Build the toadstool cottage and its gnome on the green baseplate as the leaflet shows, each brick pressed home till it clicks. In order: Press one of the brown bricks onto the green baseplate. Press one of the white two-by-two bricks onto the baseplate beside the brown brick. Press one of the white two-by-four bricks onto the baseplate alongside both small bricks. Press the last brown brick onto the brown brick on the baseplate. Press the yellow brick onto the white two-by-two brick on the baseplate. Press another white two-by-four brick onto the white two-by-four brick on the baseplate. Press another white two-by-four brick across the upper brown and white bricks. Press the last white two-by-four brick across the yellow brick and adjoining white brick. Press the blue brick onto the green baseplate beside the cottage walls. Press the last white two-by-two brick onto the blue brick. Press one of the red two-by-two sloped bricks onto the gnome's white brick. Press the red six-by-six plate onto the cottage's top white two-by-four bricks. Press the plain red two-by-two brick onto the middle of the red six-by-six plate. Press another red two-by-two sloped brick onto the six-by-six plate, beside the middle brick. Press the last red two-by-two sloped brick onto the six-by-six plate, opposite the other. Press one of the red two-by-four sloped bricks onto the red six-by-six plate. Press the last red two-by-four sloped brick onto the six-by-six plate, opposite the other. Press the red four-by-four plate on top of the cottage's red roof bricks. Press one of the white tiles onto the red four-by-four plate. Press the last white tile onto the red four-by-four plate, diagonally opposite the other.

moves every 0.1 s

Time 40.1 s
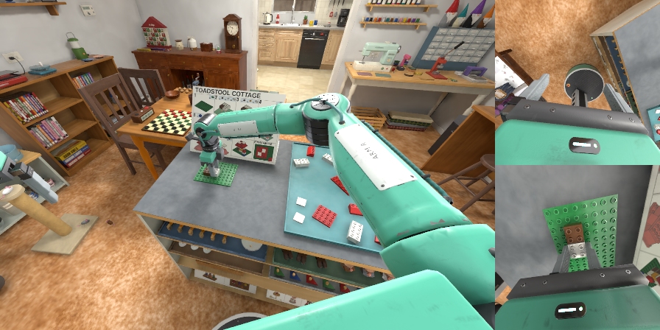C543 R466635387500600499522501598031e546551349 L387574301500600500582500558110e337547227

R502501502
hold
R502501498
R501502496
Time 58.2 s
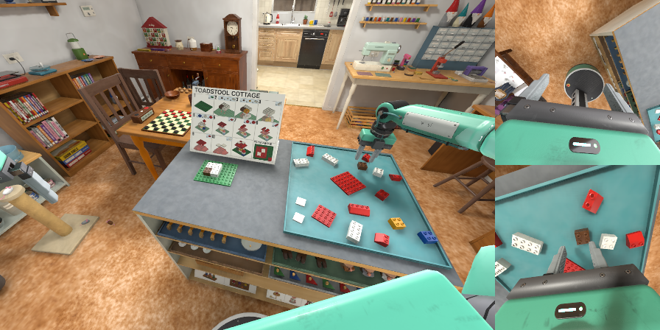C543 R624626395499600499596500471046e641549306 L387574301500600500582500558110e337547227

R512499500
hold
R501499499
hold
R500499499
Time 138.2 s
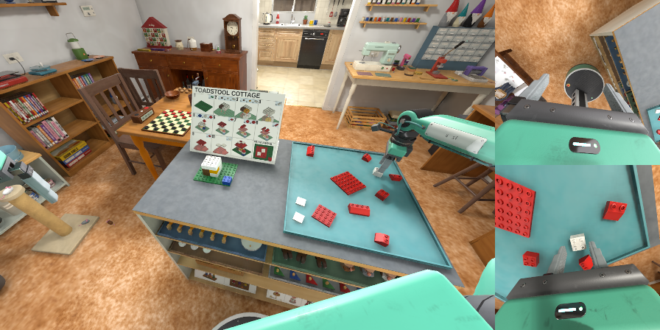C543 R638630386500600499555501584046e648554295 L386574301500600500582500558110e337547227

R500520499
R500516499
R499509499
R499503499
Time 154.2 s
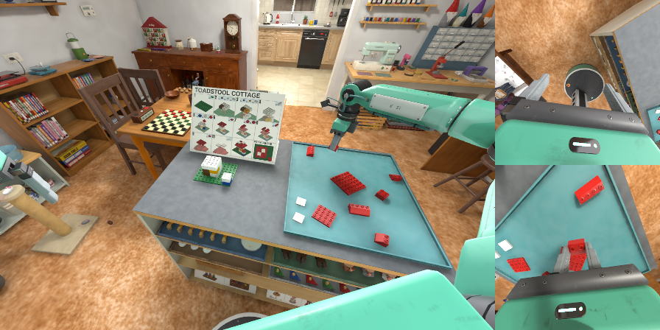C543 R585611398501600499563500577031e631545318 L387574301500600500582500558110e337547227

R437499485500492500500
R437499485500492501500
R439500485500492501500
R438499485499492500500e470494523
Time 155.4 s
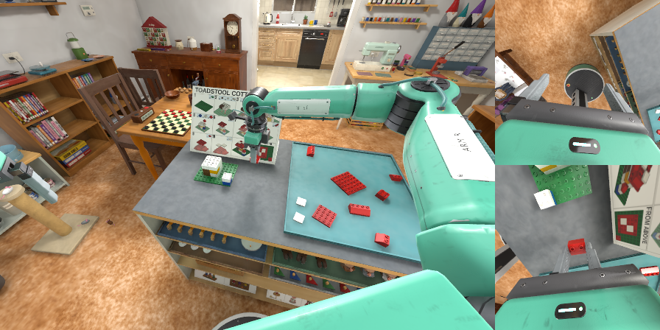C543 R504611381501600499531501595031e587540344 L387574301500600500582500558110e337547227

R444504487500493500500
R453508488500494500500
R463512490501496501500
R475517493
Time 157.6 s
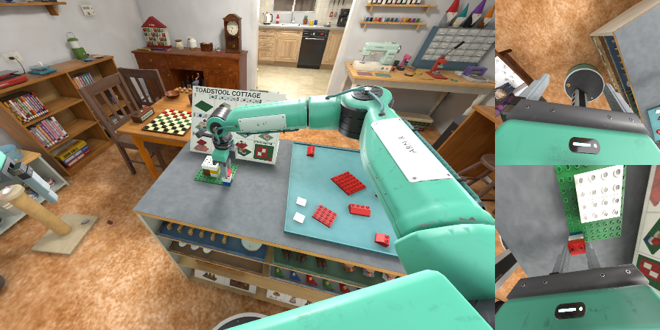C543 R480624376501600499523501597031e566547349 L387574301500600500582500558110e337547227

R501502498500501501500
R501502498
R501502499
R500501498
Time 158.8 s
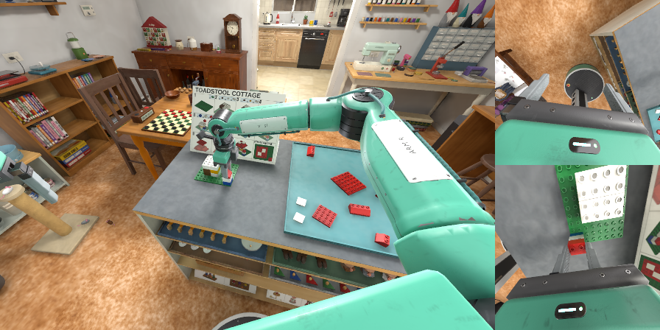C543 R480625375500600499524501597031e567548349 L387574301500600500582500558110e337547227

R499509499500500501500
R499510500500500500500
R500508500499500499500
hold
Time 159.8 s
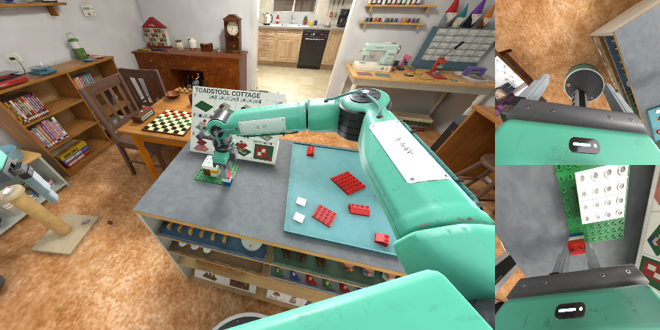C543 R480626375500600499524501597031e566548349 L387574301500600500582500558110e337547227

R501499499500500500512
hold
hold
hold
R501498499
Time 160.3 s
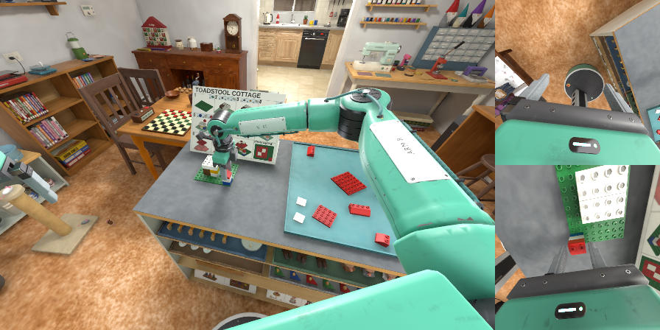C543 R480626375501600499524501597043e566548349 L387574301500600500582500558110e337547227

R501493499e497495500
R502486499e499490499
R505479499
R510476499500499500500
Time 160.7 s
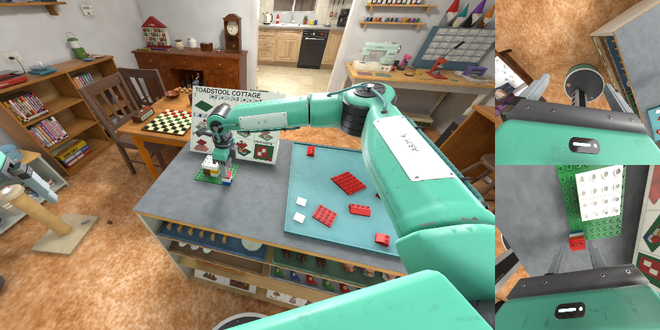C543 R481621375501600499524501597043e567544349 L387574301500600500582500558110e338547227

R524478499
R539485499500498500500
R552492500500496500500
R560498499500493500500
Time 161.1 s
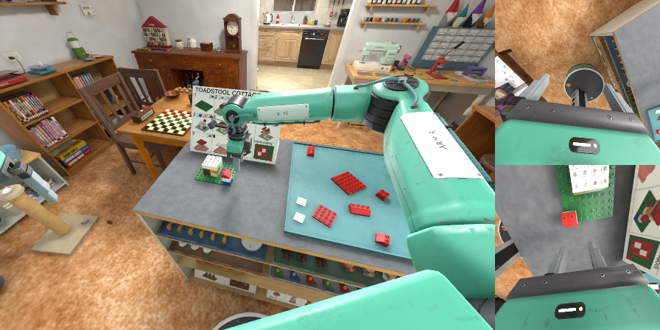C543 R495614375500600499520501598043e582541346 L387574301500600500582500558110e337547227

R563503498500491500500
R563505498500491500540e552503481
R563506499500490499540e548503479
R563507499500490499540e547504476
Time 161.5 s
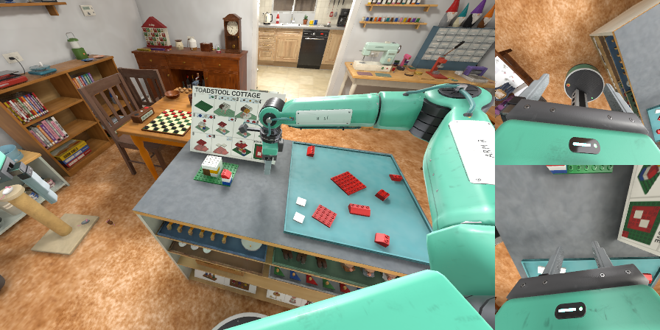C543 R522616374500600500506500600067e605542337 L387574301500600500582500558110e337547227

R563507499500490500540
R563507499500491500524
R563507498499491500500
R563506498500490499500
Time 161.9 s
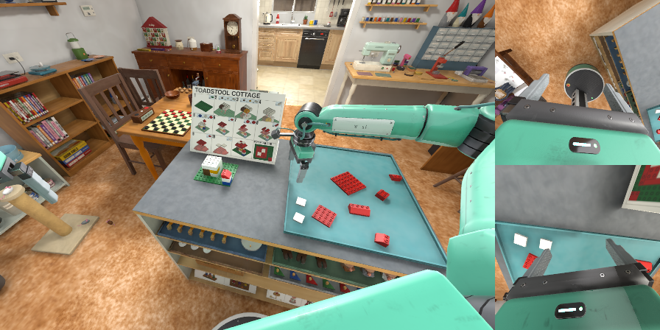C543 R548620374500600499492501600110e625546324 L387574301500600500582500558110e337547227

R563506499500490499500
R562506499500490500500e531506466
R562507499500490500500e528505466
R560506499500491499500
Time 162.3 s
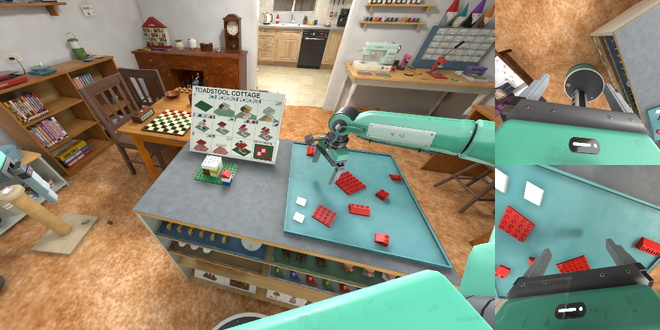C543 R575622373500600499477501597110e639549309 L387574301500600500582500558110e337547227

R555505499500491499500
R548505498500490500500
R539504498500491500500
R530503499500493499500
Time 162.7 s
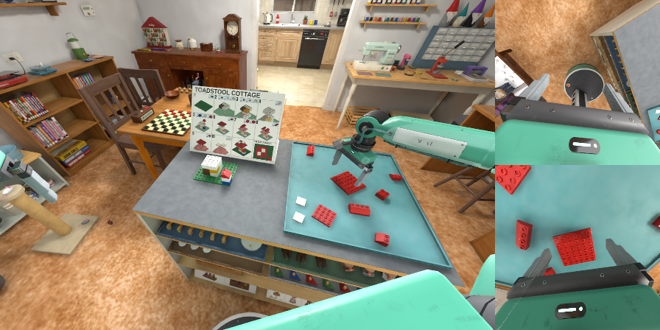C543 R596625373500600499464501593110e646553297 L387574301500600500582500558110e337547227

R520501499500495499500
R512500499500497500500
R506500499
hold
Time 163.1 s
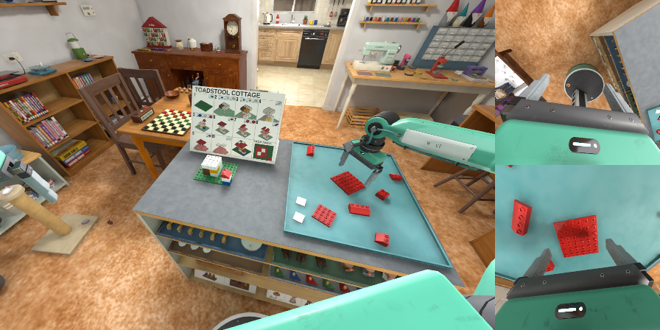C543 R602625373500600499459501591110e648554294 L387574301500600500582500558110e337547227

hold
hold
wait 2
R498499499
hold
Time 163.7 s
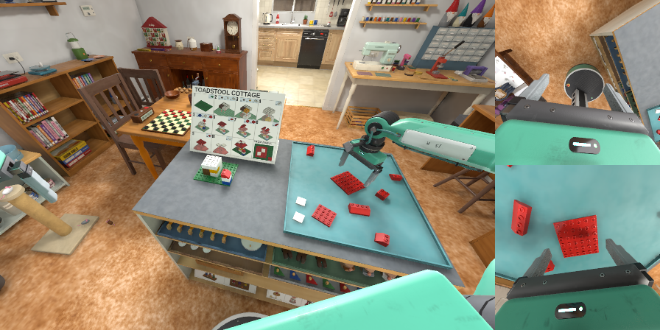C543 R602626373500600499459501591110e648554294 L387574301500600500582500558110e337547227

hold
hold
R499506499
R499513499
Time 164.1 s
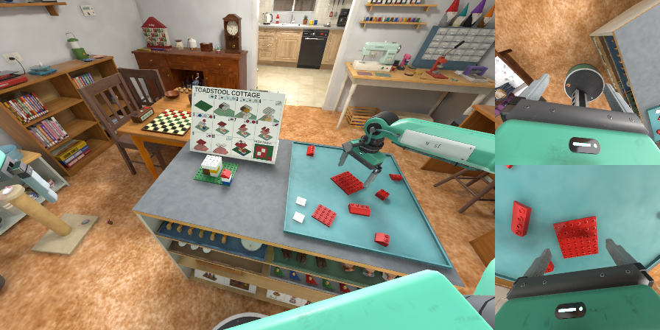C543 R602627373500600499459501591110e648554295 L387574301500600500582500558110e337547227

R499520500500500499500
R500524499e496499507
R500520499
R499511500
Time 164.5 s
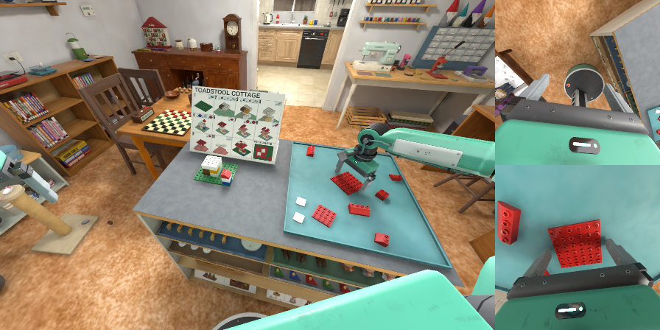C543 R601636373501600499459502591110e647554297 L387574301500600500582500558110e337547227

hold
R500500498
hold
hold
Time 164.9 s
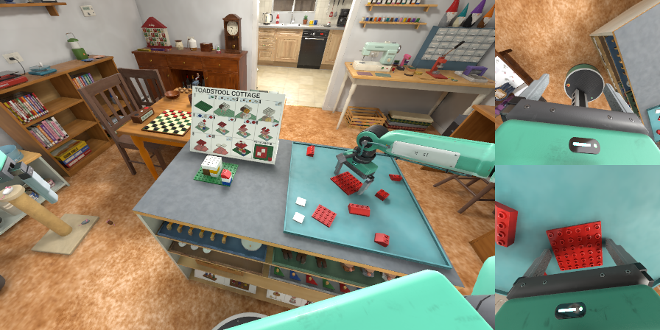C543 R601637373501600499459501591110e647555297 L387574301500600500582500558110e337547227

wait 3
R500499499500500500460
R500499499500500500460
R500499499500500500460
R500499499500500500490
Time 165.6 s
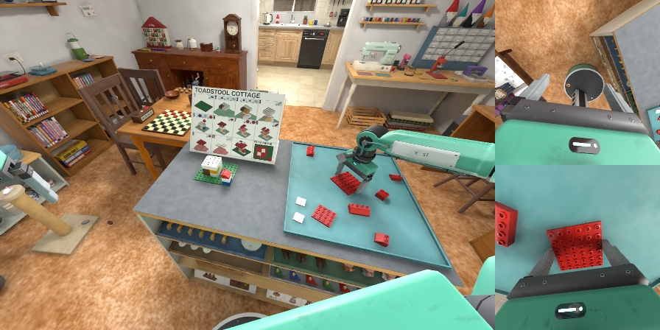C543 R601637373501600499459502591095e647555297 L387574301500600500582500558110e337547227

R500495499500500500490
R500489499500500500490
R499478499
R497466500
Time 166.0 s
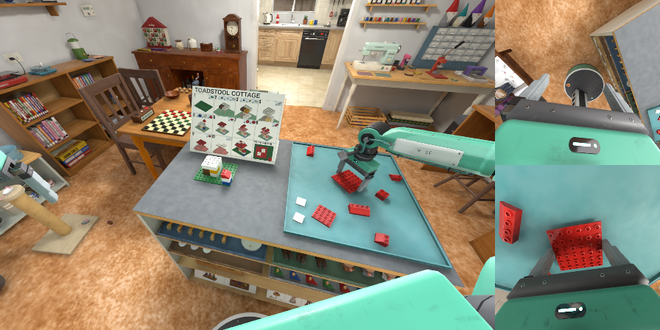C543 R601633373501600499459502591095e647554296 L387574301500600500582500558110e337547227

R491461500
R481463501500501500500
R468468503500503500500
R456475505500505500500
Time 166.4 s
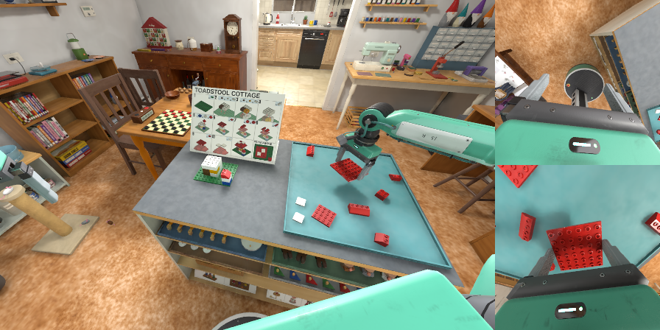C543 R593618374501600499461501592095e645551299 L386574301500600500582500558110e337547227

R447483506500506500500e477486534
R441489506500507500500e473486537
R439494506500507500500e469487538
R438498506500508501500
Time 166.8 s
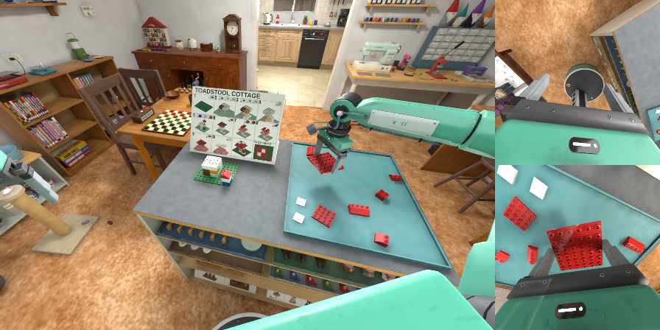C543 R569613377501600498470502595095e635546314 L387574301500600500582500558110e337547227

R438498507500508501500
R439499506500508501500
R439499506501508500500
R438499506501508500500e452492533
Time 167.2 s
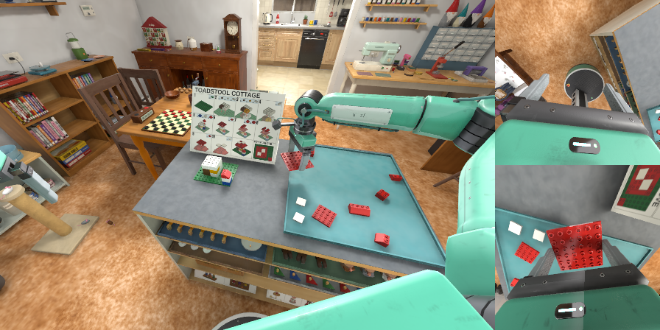C543 R543613381501600498482502598095e618543329 L387574301500600500582500558110e337547227

R438499507500507501500
R438499507500507501500
R440499506501508500500
R440499506501508500500
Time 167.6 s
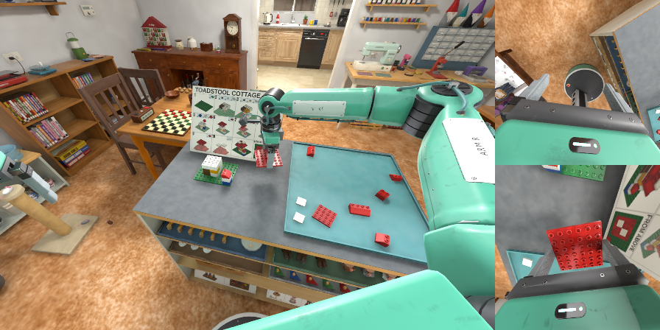C543 R516613384501600498494502600095e596541341 L387574301500600500582500558110e337547227

R439499507501508501500e441500519
R439499507500508501500e442500514
R439500506500508501500
R440502506501507500500
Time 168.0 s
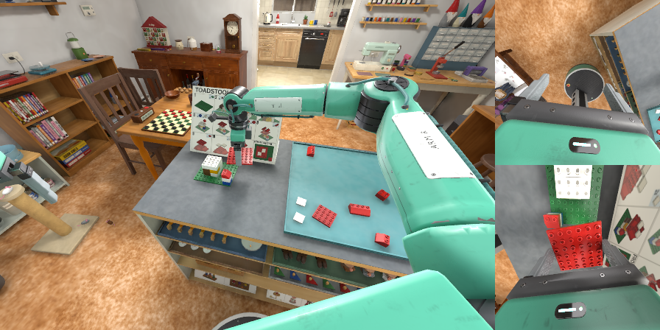C543 R489613388501600498506502600095e571542348 L387574301500600500582500558110e337547227

R444503507501507500500
R450506506501508501500
R461509505501508501500
R472512503501507500500
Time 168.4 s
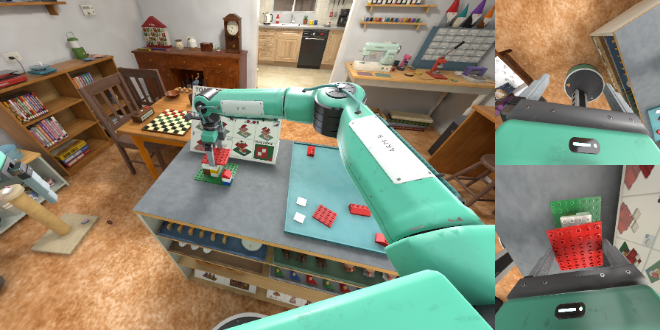C543 R468616390501600499517501598095e549546349 L387574301500600500582500558110e338547227

R483513502501505500500
R493511501501503501500
R500506500500502501500
R502502499
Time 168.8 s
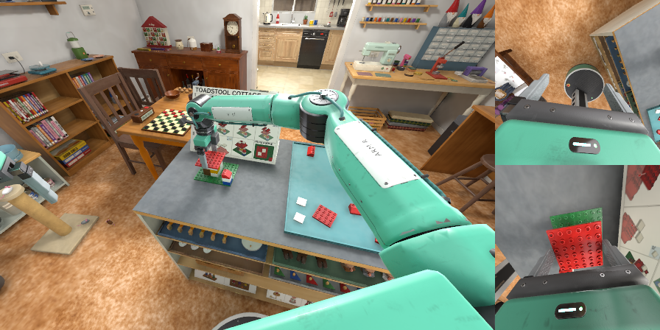C543 R463621391501600499523501597095e543549348 L387574301500600500582500558110e338547227

hold
hold
hold
hold
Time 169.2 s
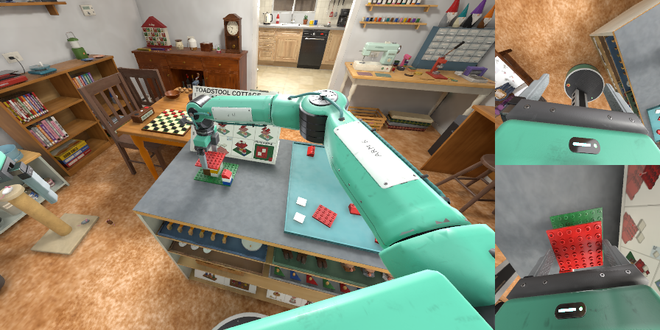C543 R462621391501600499523501597095e543549348 L387574301500600500582500558110e338547227

R503499500
hold
hold
R502499499
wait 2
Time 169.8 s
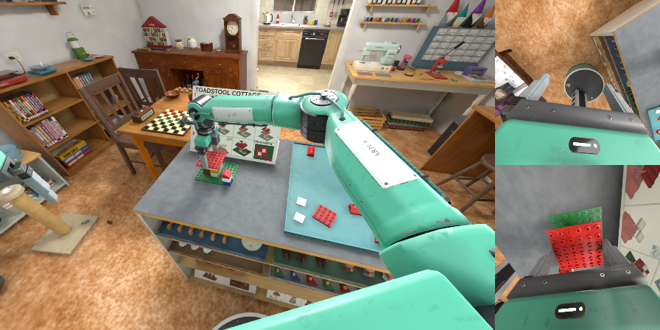C543 R463621391501600499523501597095e544549348 L387574301500600500582500558110e338547227

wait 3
R501499500
R501500501500501499500
R501502501
R501502500
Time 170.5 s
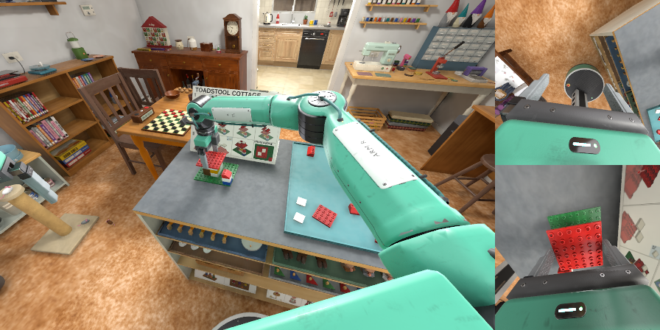C543 R463622392502600499524501597095e543549348 L387574301500600500582500558110e338547227

R501501498
R500500498
R500499500
R501500501
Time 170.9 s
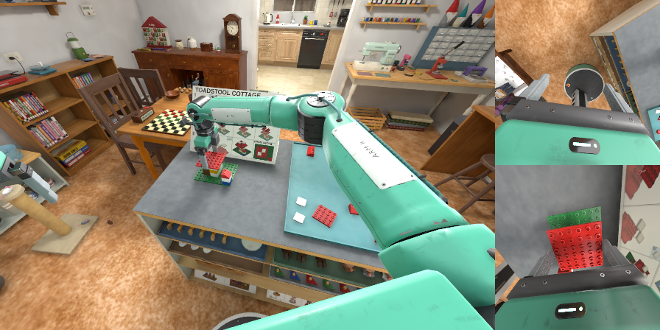C543 R463622392502600499524501597095e542550348 L387574301500600500582500558110e337547227

R503500501
R505500499
R504500497
R501500495
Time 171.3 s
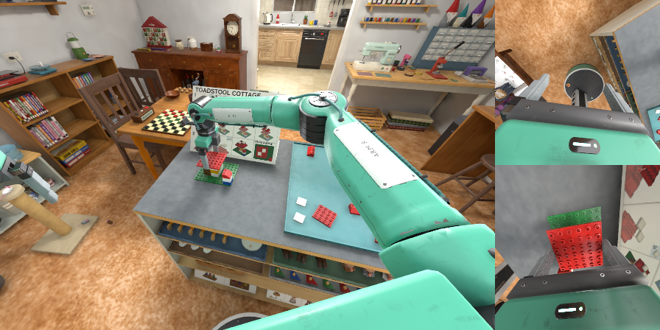C543 R463622392501600499524501597095e543550348 L387574301500600500582500558110e337547227

R500503497
R500506500
R500506501
hold
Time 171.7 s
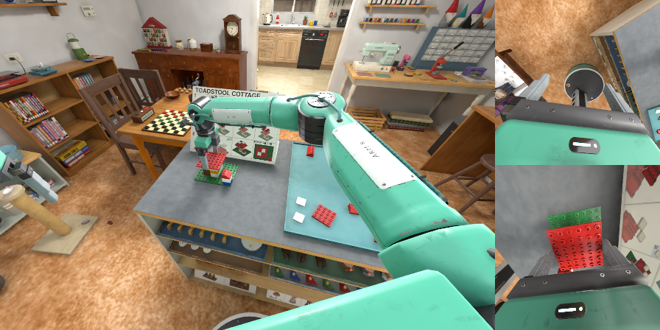C543 R463622392502600499524501597095e542550349 L387574301500600500582500558110e337547228

hold
hold
R501502500
R501500499
